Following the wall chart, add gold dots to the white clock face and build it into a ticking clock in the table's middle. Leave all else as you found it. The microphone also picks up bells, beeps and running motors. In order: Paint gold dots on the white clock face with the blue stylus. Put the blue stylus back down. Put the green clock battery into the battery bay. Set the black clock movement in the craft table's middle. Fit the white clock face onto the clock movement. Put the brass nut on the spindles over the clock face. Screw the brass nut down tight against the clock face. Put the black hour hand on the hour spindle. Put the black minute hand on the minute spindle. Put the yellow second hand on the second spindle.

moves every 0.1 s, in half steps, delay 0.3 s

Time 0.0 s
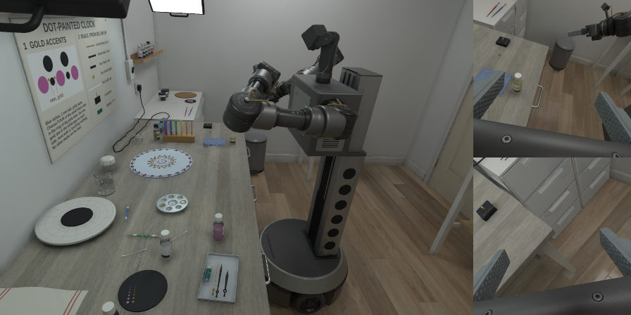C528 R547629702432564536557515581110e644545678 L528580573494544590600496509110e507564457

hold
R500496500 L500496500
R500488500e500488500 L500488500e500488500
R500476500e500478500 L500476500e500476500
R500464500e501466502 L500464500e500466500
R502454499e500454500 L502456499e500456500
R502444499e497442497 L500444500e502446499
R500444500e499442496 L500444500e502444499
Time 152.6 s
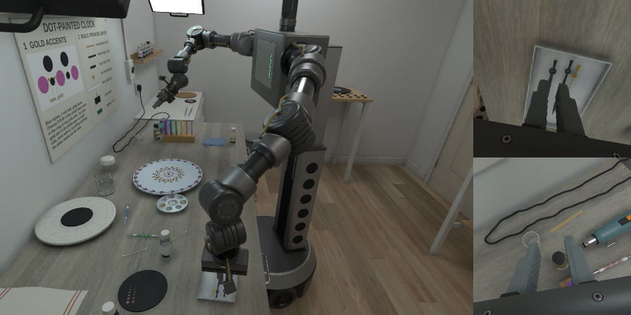C528 R393617625432571520528500596030e449529661 L500657376501598521400500508011e534556400

hold
hold
hold
hold
L500512510
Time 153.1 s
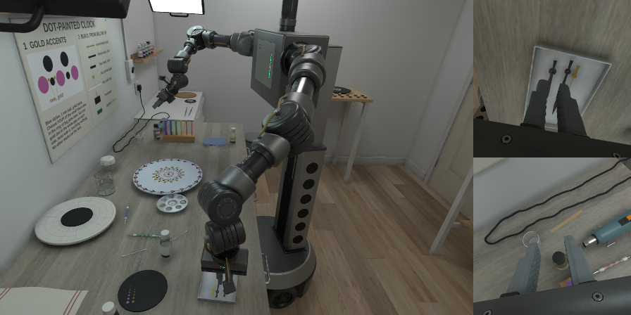C528 R393617625432571520528500596030e449529661 L500658376502598521400500509010e534556401

L502524519
L503534523
L504534520
L503530513
L499522506
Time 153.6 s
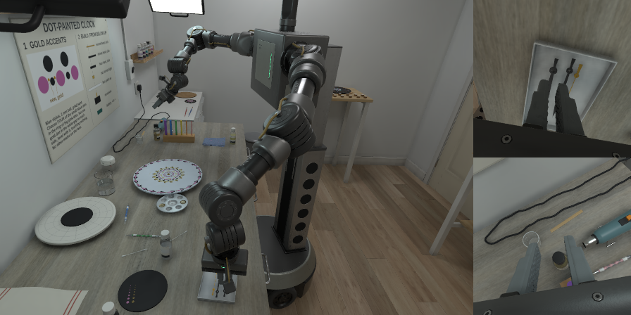C528 R393617625432571520528500596030e449529661 L500660377502598521400500509010e535557401

L500514500
L498510501
hold
hold
hold
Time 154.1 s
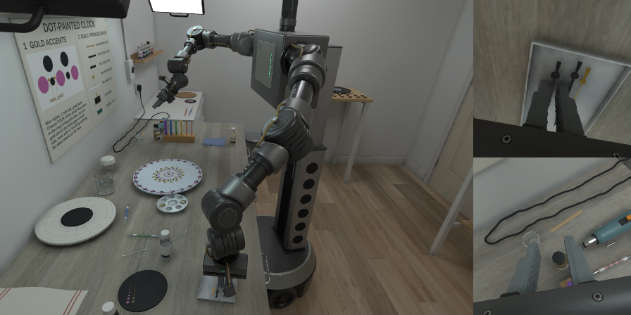C528 R393617625432571520528500596030e449529661 L501666380502598521400500509010e534561402

hold
L502504499500500500490
hold
hold
hold
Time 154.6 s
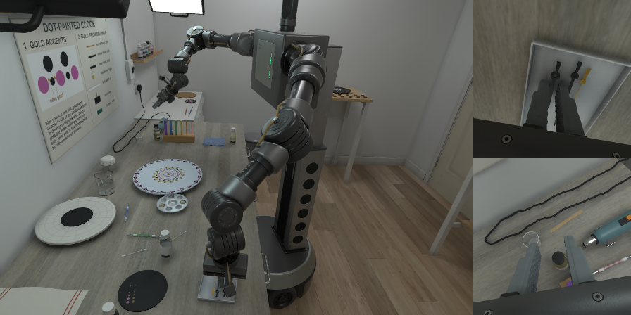C528 R393617625432571520528500596030e449529661 L501666380502598521400500508010e534561402

L499506498
hold
hold
hold
hold
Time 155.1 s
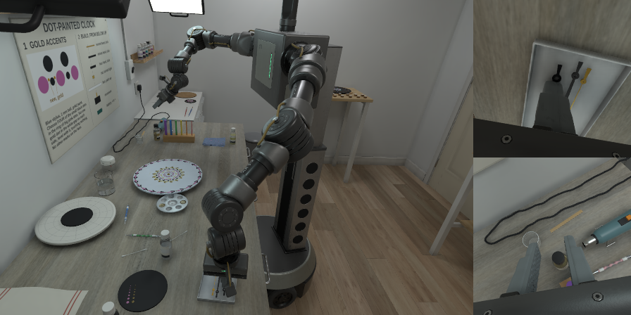C528 R393617625432571520528500596030e449529661 L501666380502598521400500508000e534561402

hold
hold
hold
L500500500
hold
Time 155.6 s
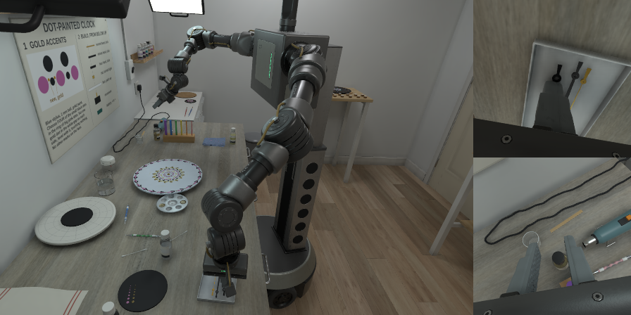C528 R393617625432571520528500596030e449529661 L501666380502598521400500508000e534561402

hold
hold
hold
hold
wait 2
L500500500500500500510
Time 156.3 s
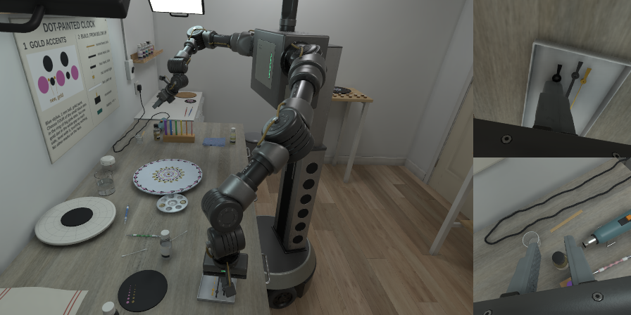C528 R393617625432571520528500596030e449529661 L501666380502598521400500508000e534561402

hold
hold
hold
hold
hold
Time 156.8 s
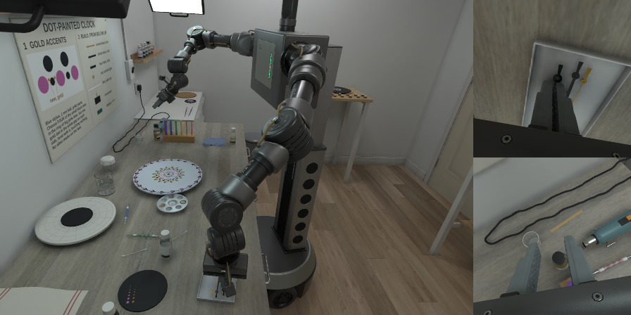C528 R393617625432571520528500596030e449529661 L501666380502598521400500508010e534561402

L500490500
L500476500
L496454493500496500500
L494442487500494500500
L494462484500494500500
L497494487501496502500
hold
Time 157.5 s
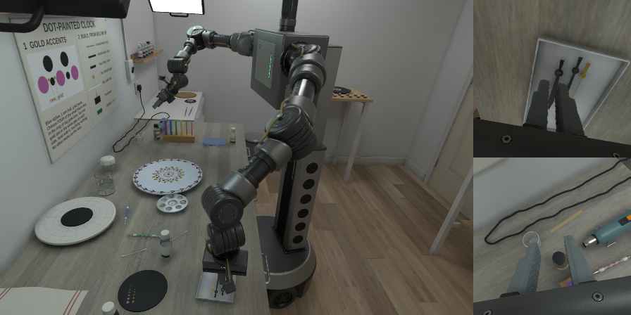C528 R393617625432571520528500596030e449529661 L500663380502598521400500508010e536558400

L499506496500498500500
hold
hold
hold
L500512510
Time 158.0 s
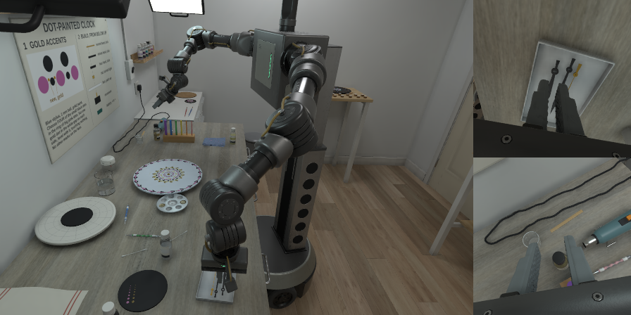C528 R393617625432571520528500596030e449529661 L499658377500598521400499504010e536556400

L501526520500502500500
L501534523
L500534518
L499528511
L501520504
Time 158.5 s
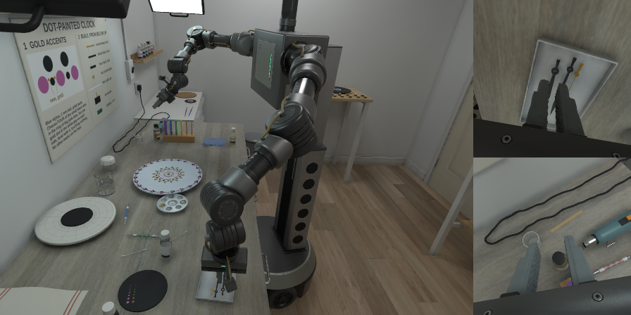C528 R393617625432571520528500596030e449529661 L499659378500598521400500504010e536557400

L500512500
L502508499
hold
L502504499
hold
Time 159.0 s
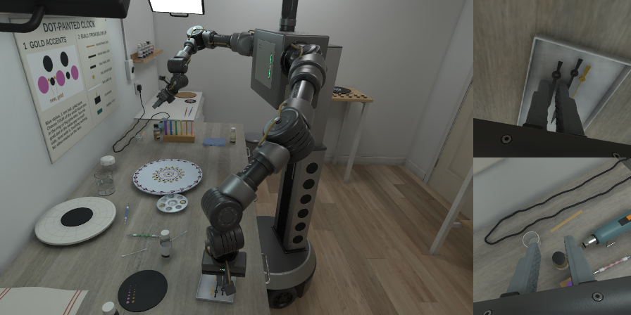C528 R393617625432571520528500596030e449529661 L499666381501598521400500505010e535561402

hold
hold
L502504499500500500490
hold
hold
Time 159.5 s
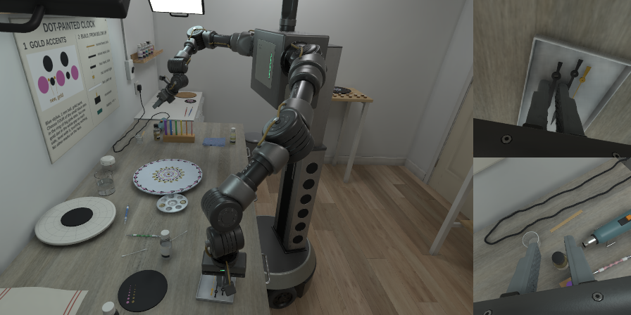C528 R393617625432571520528500596030e449529661 L499666381500598521400499505010e534561402

L500504500
hold
hold
hold
hold
L500502500
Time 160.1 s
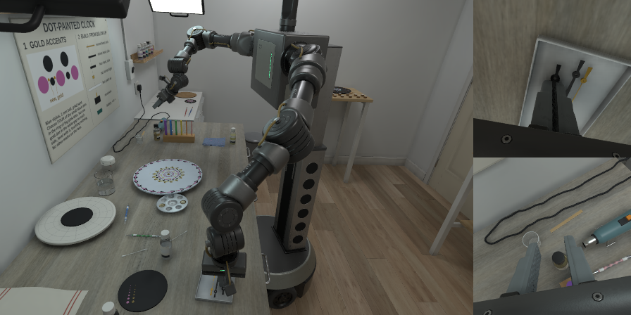C528 R393617625432571520528500596030e449529661 L499666381500598521400499505003e535561402

L500498500
L501492502
L501482502
L500468503500502500500
L496454508
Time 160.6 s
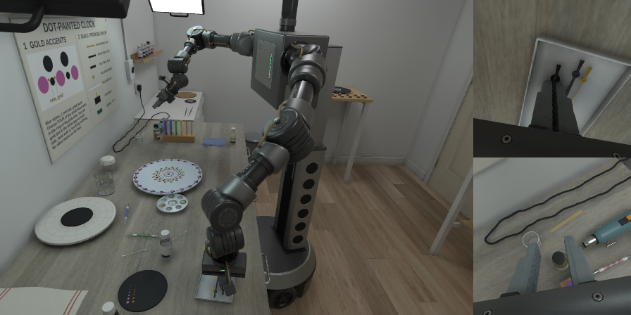C528 R393617625432571520528500596030e449529661 L499666381501598521400499505003e535561402

L487432529502504499500
L477414550502506499500
L466410569500508500500
L461418579500508500500
L457438590502508499500
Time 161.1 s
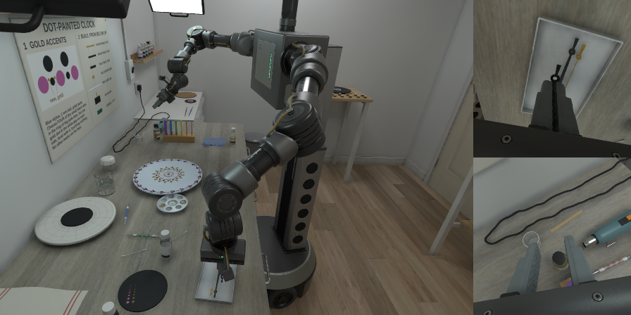C528 R393617625432571520528500596030e449529661 L498655384501598521400500507003e540555399

L454456598502508499500
L449470604502508499500
L449476604500506500500e459496510
L447482609501506502500e446490513
L448486610501508502500e433492519
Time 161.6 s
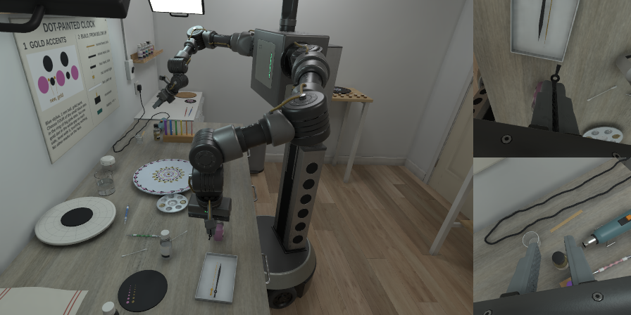C528 R393617625432571520528500596030e449529661 L488639406503598520401500514003e542547396

L448490610502508499500e424496527
L448494610502508499500e420498532
L448498607500508500500e420504538
L448500607500508500500e423510542
L448502607500506500500e417508550
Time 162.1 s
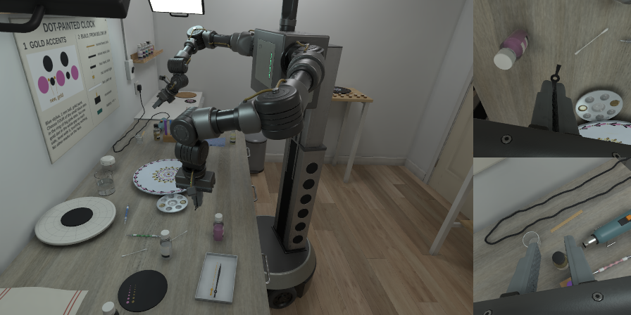C528 R393617625432571520528500596030e449528661 L475635433504598520402500520003e527546401

L448506607500506500500e415500557
L448508607501508502500e413500564
L448510607501508502500
L448512607500506500500
L448514607500506500500
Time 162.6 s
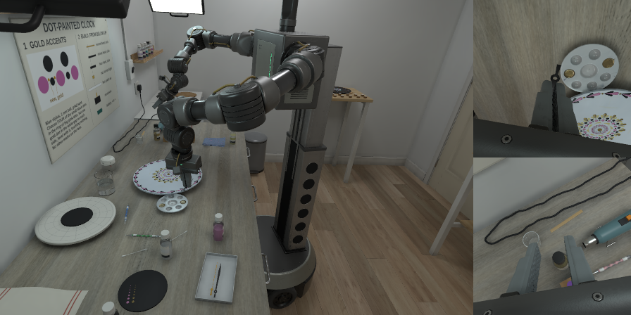C528 R393617625432571520528500596030e449529661 L463635457505598520403500525003e506547412

L448516607500508500500
L449516604501508502500
L450520606501508502500
L452524605501506502500
L450532603498506501500
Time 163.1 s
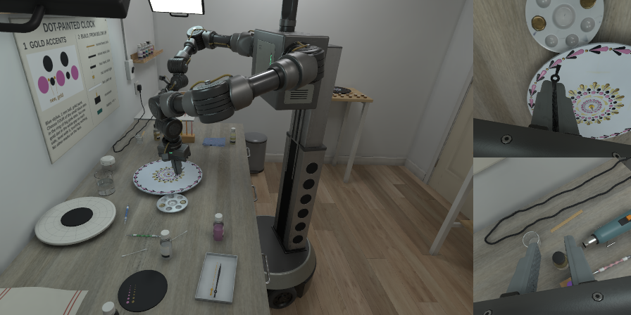C528 R393617625432571520528500596030e449529661 L448639487507598520405500532003e487550432

L451536600498506501500
L452544599500508500500
L457550592501508502500
L468546568
L479534541500502503500
